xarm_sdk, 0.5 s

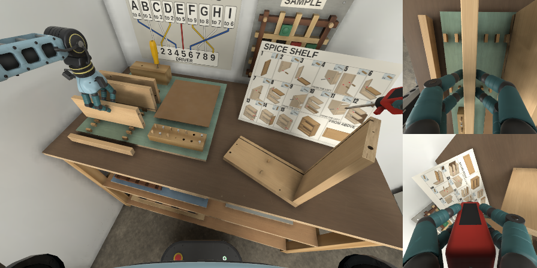R 364 -401 320, 64 0 -76, -59 64 -49, 29, tips 19 -22 129, 19 24 130, -19 26 130, -19 -25 130. L 578 351 110, 0 0 -100, 97 -25 0, 10, tips 19 13 130, 19 -13 131, -19 -13 131, -19 13 131. Base. Head 0 52. Camera 129 0 517, 61 0 -79, 0 -100 0
right.set_servo_cartesian([364.1, -401.3, 320.1, -147.2, 24.5, -122.7])
right.set_gripper_position(223)
right.move_thumb(18.9, -21.9, 129.4)
right.move_index(18.6, 23.5, 129.8)
right.move_middle(-18.6, 25.9, 130.2)
right.move_ring(-18.6, -24.6, 130.4)
left.set_servo_cartesian([578.2, 350.8, 110.5, 180.0, -0.3, 75.3])
left.set_gripper_position(78)
left.move_thumb(18.9, 13.0, 129.6)
left.move_index(18.6, -13.4, 131.0)
left.move_middle(-18.6, -13.3, 130.7)
left.move_ring(-18.6, 13.3, 130.7)
base.move(0.0, 0.0, 0.0)
head.move(0.0, 51.9)

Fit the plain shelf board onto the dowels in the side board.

right.set_servo_cartesian([363.3, -401.2, 321.0, -147.2, 24.6, -122.7])
right.set_gripper_position(110)
right.move_thumb(17.9, 13.1, 110.3)
right.move_index(19.6, -28.5, 86.8)
right.move_middle(-17.6, -28.2, 86.2)
right.move_ring(-17.6, 29.4, 87.4)
left.set_servo_cartesian([578.5, 350.4, 211.2, 180.0, -0.3, 75.3])
left.set_gripper_position(3)
left.move_thumb(18.3, -22.9, 103.2)
left.move_index(18.6, 37.2, 79.1)
left.move_middle(-18.6, 35.4, 81.3)
left.move_ring(-18.6, -36.2, 79.6)
base.move(-0.1, -0.1, 0.0)
head.move(-0.1, 52.0)
